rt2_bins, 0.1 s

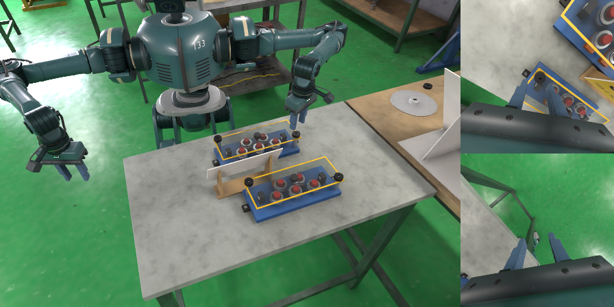R 420 -342 991, 1 1 -100, -17 -98 -1, 45. L 295 360 986, -1 0 -100, 58 -81 -1, 38. Base. Camera 1044 48 1656, -69 7 -72, 14 99 -3

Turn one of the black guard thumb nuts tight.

0 128 128 128 128 128 128 152 128 128 129 128 128 169 166 128 128 128
